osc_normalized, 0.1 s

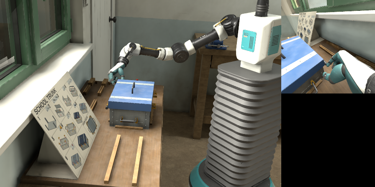R 664 -380 116, 12 63 -77, 98 -18 0, 11, tips 15 28 124, 15 65 125, 6 44 74, -10 40 66, -22 39 60. Base. Camera 1562 1045 765, -55 -74 -38, -81 58 4

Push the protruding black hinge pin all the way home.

[0.007, 0.011, 0.004, 0.000, 0.000, 0.000, 0.76, 0.000, 0.000, 0.000, 0.000, 0.000, 0.000, 0.000, 0.000, 0.000, 0.000, 0.000, 0.000, 0.000, 0.000, 0.000, 0.000, 0.000, 0.000]
